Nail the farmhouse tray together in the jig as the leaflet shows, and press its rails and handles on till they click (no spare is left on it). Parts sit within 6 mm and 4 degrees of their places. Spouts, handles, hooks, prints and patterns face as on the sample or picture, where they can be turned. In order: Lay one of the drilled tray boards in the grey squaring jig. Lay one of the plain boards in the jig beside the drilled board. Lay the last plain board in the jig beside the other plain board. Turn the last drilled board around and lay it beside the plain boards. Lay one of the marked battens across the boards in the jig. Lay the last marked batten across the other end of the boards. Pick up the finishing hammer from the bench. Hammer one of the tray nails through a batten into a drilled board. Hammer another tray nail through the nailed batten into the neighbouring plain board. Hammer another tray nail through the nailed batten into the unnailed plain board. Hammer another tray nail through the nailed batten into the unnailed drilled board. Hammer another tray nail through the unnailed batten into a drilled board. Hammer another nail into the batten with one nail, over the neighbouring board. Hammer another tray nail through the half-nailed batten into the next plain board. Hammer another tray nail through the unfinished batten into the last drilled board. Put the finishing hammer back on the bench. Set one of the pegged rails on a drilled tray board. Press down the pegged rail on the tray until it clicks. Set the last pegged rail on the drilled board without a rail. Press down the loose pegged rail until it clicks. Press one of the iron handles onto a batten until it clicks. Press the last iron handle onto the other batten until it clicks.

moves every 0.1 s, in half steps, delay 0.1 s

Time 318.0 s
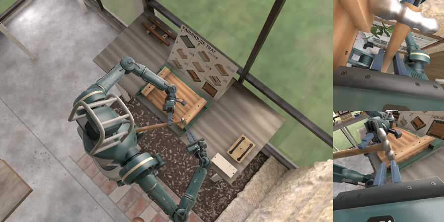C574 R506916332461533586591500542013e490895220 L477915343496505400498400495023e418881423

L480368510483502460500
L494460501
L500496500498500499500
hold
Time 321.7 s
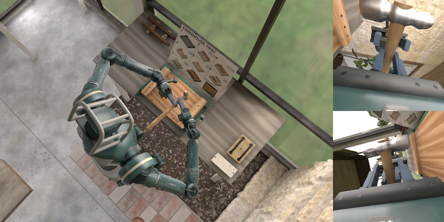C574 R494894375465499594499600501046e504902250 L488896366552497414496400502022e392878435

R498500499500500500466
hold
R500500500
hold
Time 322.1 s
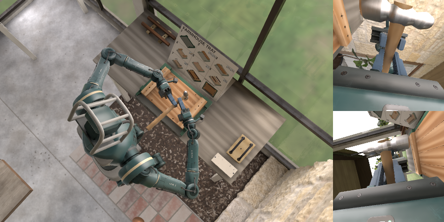C574 R494894375465499594499600501024e504902250 L488896366552497414496400502022e392878435

hold
L500498500500500500518
hold
hold
hold
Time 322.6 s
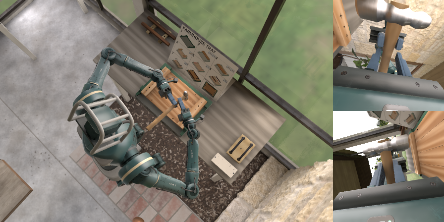C574 R494895375465500594499600500023e504902250 L488896366552497414496400502040e392877435

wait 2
B501500500
B509501500
B523503500
B539505500
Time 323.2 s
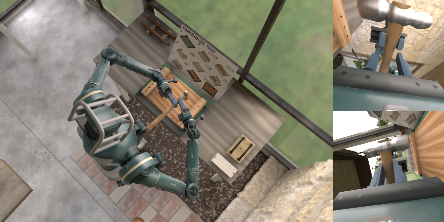C574 R494894376465499594499600500023e505902251 L489896367552497414496400502040e393878436

L502504504500500500500 B549507500
B553508500
B552508500
B544506500
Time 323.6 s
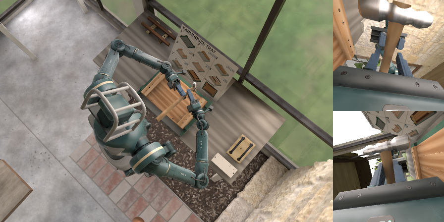C574 R509894390465499594499600500023e519902265 L503896381552497414496400501040e406878450

B531504500
L498498496 B515502500
hold
hold
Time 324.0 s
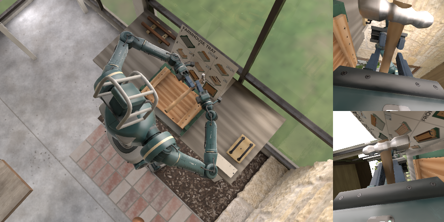C574 R519895401465499594499600500023e530902275 L513897392552497414496400502040e417878461

hold
hold
hold
hold
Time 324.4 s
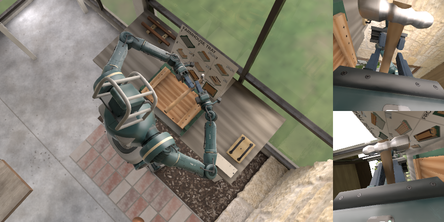C574 R519894400465499594499600500023e529902275 L513896391552497414496400501040e417878460

R513502472497502498500 L482502527503500500500
R528504446492506494500 L463506555506502499500
R542510444478514486500 L444510571514510498500
R551516456466522479500 L433514575524516498500
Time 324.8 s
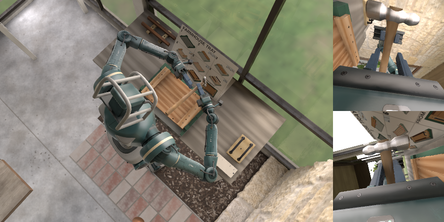C574 R522895395467503594501600497023e529899269 L509897397551498414496400499040e412876462

R553516463465526476500 L433518572531518499500
R549514465467524477500 L435518566532520497500
R548514463467522480500 L436518565534520495500e468458506
R553514463464524481500 L432520567535520497500e469460504
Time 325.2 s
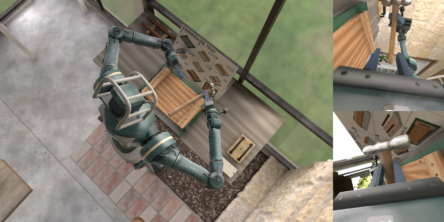C574 R532899386487532594514594470023e536875260 L495900413540516410493402479040e402868464

R557516461462528481500e500474493 L430520570538522496500
R561514456460530483500e502474497 L427522577540524497500
R565516451459532484500 L424522581540524497500
R565516447457532487500 L424522581541524496500
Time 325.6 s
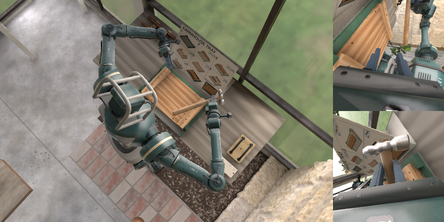C574 R544904377511558581517579441023e536868258 L479905428527540412485412455040e395860465

R565516447457532490500 L426522585544524495500
R567516445458534493500 L434522591544524495500
R567516441457536497500 L444522598544526495495
R567516438459538501500 L454522603545526497500
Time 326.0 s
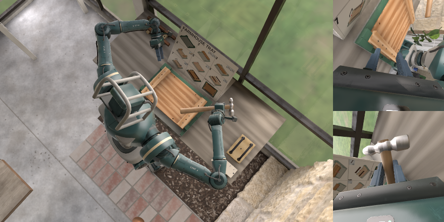C574 R557908367530577556506558418023e538866262 L465909444516562423475428436040e387857464

R568516436462538504500e514488531 L467522610545526497500
R571516433464540505500 L483520615545526497500
R572516431465542506500 L499518614542524497500e535486504
R574516428468546509500 L510516616541524496500e545484504
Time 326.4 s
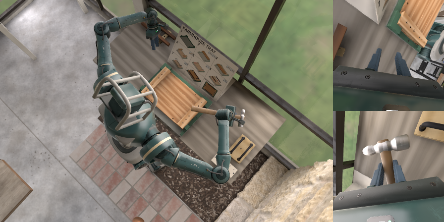C574 R574912351540590516475528407023e541864268 L455914470504586449458455421035e388855464

R576516432474546511500 L519516614541524496500
R581516443480546510500 L524516614541524496500
R584518468485540506500 L526516615541522496500
R584516508489526504500 L527520613541522496500
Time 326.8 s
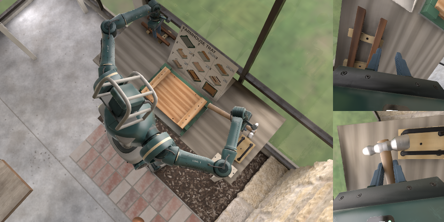C574 R591916336533593485443507418023e544864276 L458918495499597476444480420035e399853465

R577522543493512502500 L524530598535520497500
R564538558 L517544563522512497500
R546554552 L510546530511506498500
R524560531 L507526510
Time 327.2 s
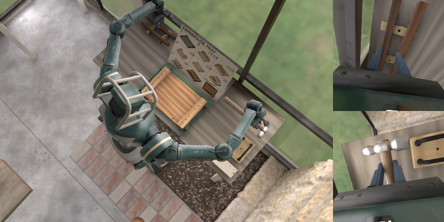C574 R608922342527593476432501427023e546867297 L461924515499600499433499425035e409856464

R507550510 L503506502
R500526503 L501500498
hold
R498498503
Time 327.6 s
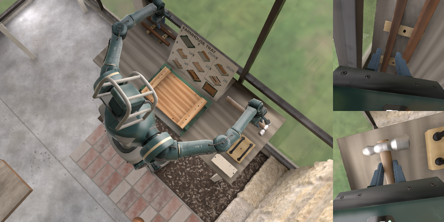C574 R612932346528593476432501426023e545871306 L462927516499600501433500426035e411858464

hold
hold
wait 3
R497494500 L498500499
hold
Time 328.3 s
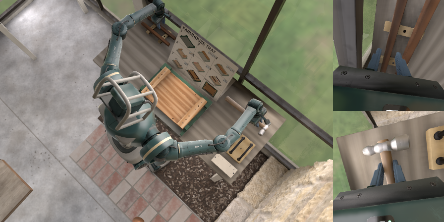C574 R611933346528593476433501426023e545871306 L462927516499600501433500426035e411858464

hold
hold
R499514502501500498500 L499514502
R498532503504500498500 L498530503
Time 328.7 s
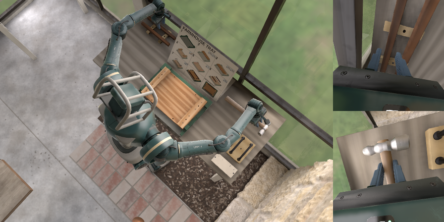C574 R611933346528593476433501426023e545871305 L462928516500600501433501426035e410858464

R498532503 L499536502
R499520502 L500532500
L497518500
R500500500 L497506500
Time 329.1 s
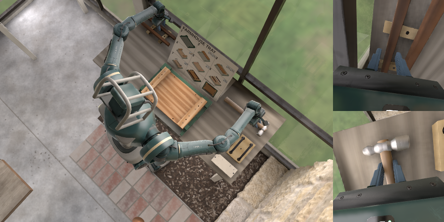C574 R611939347528593478433503426023e544874305 L462935517499600501432500426035e412861464

R500498500
R499498502500500500520 L500500500502502501464
hold
L500500500500500500500
